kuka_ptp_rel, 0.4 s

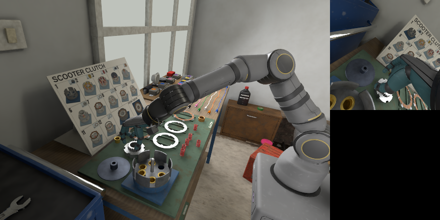R joints 9 37 51 88 -72 45 75, 576 229 915, 9 7 -99, 100 -4 9, 21, tips 13 16 104, 13 63 105, 5 37 63. Torso joints 454. Base. Camera 303 620 1279, 35 -82 -45, -90 -42 7

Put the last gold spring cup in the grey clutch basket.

PTP_REL {A1 4.38, A2 10.17, A3 4.40, A4 -11.04, A5 4.91, A6 -1.21, A7 -30.88}
GRIP(21.4)
